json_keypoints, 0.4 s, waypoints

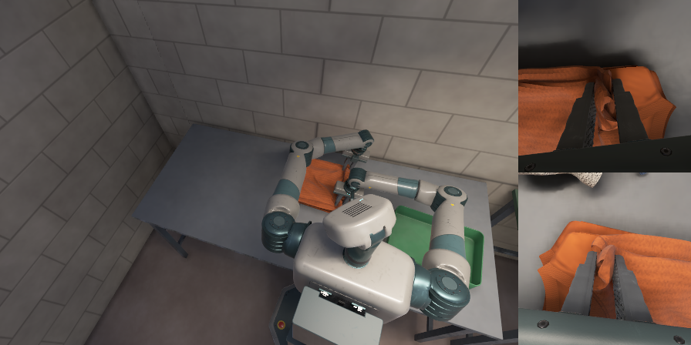R 493 93 67, -2 16 -99, -11 98 16, 21. L 720 115 68, -2 16 -99, 11 -98 -16, 21. Base. Camera -243 67 1342, 49 32 -81, 42 -90 -10
{"right": {"points": [494.9, 73.7, 185.1, 495.1, 72.7, 63.3, 490.6, 112.8, 69.8]}, "left": {"points": [722.2, 95.9, 186.0, 721.9, 95.0, 64.3, 717.6, 135.2, 70.9]}, "base": [0.0, 0.0, 0.000]}

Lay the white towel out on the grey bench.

{"right": {"points": [494.3, 76.2, 192.3, 498.2, 42.4, 72.9, 491.5, 105.9, 71.8]}, "left": {"points": [722.7, 99.6, 191.4, 725.7, 65.5, 72.0, 718.9, 129.1, 70.8]}, "base": [0.2, -0.1, 0.000]}
